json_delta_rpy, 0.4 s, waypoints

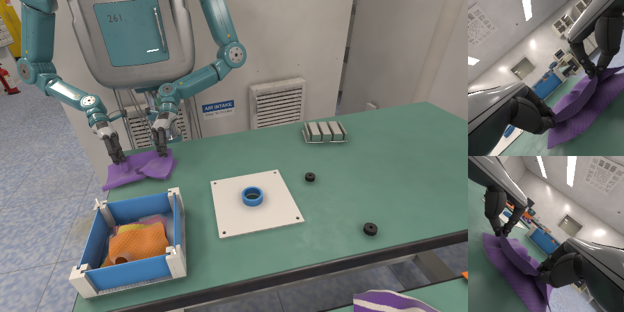R 365 -104 45, 44 20 -88, 84 26 48, 0, tips 14 42 124, 23 49 125, 3 49 126. L 366 31 43, 46 -10 -88, -87 11 -47, 0, tips 13 -38 125, 22 -46 124, 5 -47 125. Base. Camera 1102 175 503, -81 10 -57, 18 98 -8

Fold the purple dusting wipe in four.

{"right": {"position": {"x": -6.7, "y": -0.1, "z": -5.0}, "rotation": {"roll": 0.4, "pitch": -4.2, "yaw": -0.5}, "thumb": {"thumb_x": 3.0, "thumb_y": 18.0, "thumb_z": -7.3}, "index": {"index_x": -3.7, "index_y": -13.0, "index_z": -5.5}, "middle": {"middle_x": 1.2, "middle_y": -6.8, "middle_z": -3.5}}, "left": {"position": {"x": -6.3, "y": 0.9, "z": -5.5}, "rotation": {"roll": -0.2, "pitch": -4.1, "yaw": -0.6}, "thumb": {"thumb_x": 3.4, "thumb_y": -20.8, "thumb_z": -7.7}, "index": {"index_x": -2.8, "index_y": 10.2, "index_z": -4.7}, "middle": {"middle_x": -0.1, "middle_y": 5.8, "middle_z": -3.2}}}
